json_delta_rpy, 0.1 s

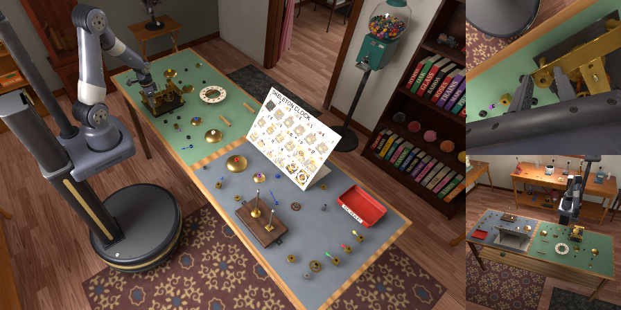R 367 152 105, 0 -1 -100, 22 97 -1, 34. Base. Camera 1 -1084 1099, 38 52 -77, 80 -60 -1

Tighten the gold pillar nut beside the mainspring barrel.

{}
